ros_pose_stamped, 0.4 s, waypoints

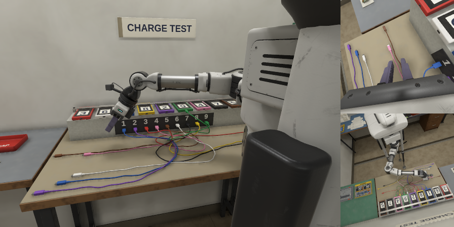R 787 224 108, 22 53 -82, 93 -38 0, 21. Base. Camera 54 271 410, 87 -36 -33, -38 -92 0
pose: {position: {x: 0.7866, y: 0.2243, z: 0.1084}, orientation: {x: -0.792, y: -0.531, z: -0.251, w: 0.168}}
gripper: {position: 0.0209}
base: {forward: 0.0000, left: 0.0000, turn_left: 0.000}

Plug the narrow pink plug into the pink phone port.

pose: {position: {x: 0.7846, y: 0.2910, z: 0.0482}, orientation: {x: -0.730, y: -0.613, z: -0.233, w: 0.192}}
